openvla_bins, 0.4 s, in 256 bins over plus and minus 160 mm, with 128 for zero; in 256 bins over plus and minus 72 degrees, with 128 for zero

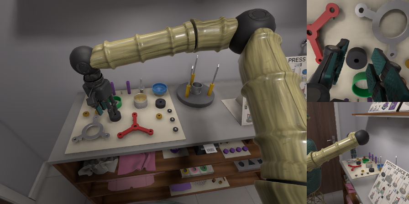R -195 33 594, 4 69 73, -96 -18 23, 41. Base. Head -3 41. Camera 526, 0 -75 -66

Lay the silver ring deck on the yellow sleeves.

61 150 122 120 132 135 96 128 128 128 128 128
